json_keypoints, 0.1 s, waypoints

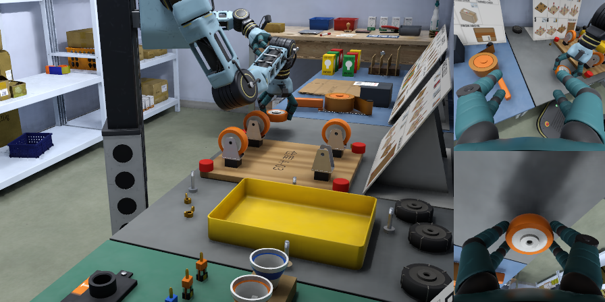R 374 46 895, 0 21 -98, -100 0 0, 60, tips 19 -37 131, 19 39 131, -19 39 131, -19 -39 131. L 422 302 1048, 46 -73 -50, -78 -61 17, 83, tips 19 50 131, 19 -50 131, -19 -50 131, -19 50 131. Base. Camera 26 -1447 1316, 12 93 -34, 99 -12 -1
{"right": {"points": [373.3, 20.9, 1012.7, 413.6, 46.1, 895.4, 333.4, 45.9, 895.2], "thumb": [19.1, -37.4, 130.7], "index": [18.6, 39.0, 131.0], "middle": [-18.6, 39.0, 131.1], "ring": [-18.6, -38.9, 131.0]}, "left": {"points": [366.7, 390.1, 1107.6, 382.2, 270.9, 1056.6, 462.2, 333.2, 1039.2], "thumb": [18.7, 49.5, 130.8], "index": [18.6, -49.6, 131.3], "middle": [-18.6, -49.7, 131.2], "ring": [-18.6, 49.6, 131.2]}, "base": [0.0, 0.0, 0.000]}

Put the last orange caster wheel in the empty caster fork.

{"right": {"points": [388.1, 0.0, 1045.2, 425.5, 25.2, 929.3, 362.3, 41.9, 930.9], "thumb": [18.9, -24.5, 129.2], "index": [18.6, 18.9, 128.0], "middle": [-18.6, 16.9, 127.4], "ring": [-18.6, -17.7, 128.1]}, "left": {"points": [366.6, 391.7, 1107.2, 381.3, 272.2, 1056.6, 461.8, 334.0, 1039.0], "thumb": [18.7, 49.7, 130.7], "index": [18.6, -49.6, 131.2], "middle": [-18.6, -50.1, 131.2], "ring": [-18.6, 50.0, 131.2]}, "base": [0.0, 0.1, 0.000]}
